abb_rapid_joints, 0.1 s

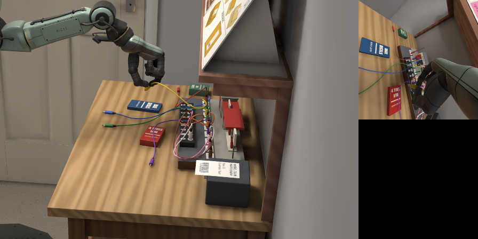R joints 5 -8 117 2 -66 -41, 537 -47 156, 18 -38 -91, 89 45 -1, 0, tips 23 42 129, 26 66 131, 8 54 76, -14 51 68. Torso joints 794. Camera 402 -1720 866, 12 89 -44, 99 -11 5
MoveAbsJ [5.4,-8.0,116.7,1.7,-65.9,-40.6], vmax, fine, tool0;
g_MoveTo 0.0;
Set_thumb [22.8,42.4,128.7];
Set_index [25.9,65.6,131.1];
Set_middle [8.4,53.6,76.1];
Set_ring [-13.5,51.5,67.9];
Set_torso [794.1];

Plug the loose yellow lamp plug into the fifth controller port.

MoveAbsJ [-0.7,-3.8,109.3,-15.0,-59.6,-28.9], vmax, fine, tool0;
g_MoveTo 0.6;
Set_thumb [23.4,50.2,124.8];
Set_index [26.8,57.6,126.1];
Set_middle [8.4,53.8,76.7];
Set_ring [-13.5,51.7,68.2];
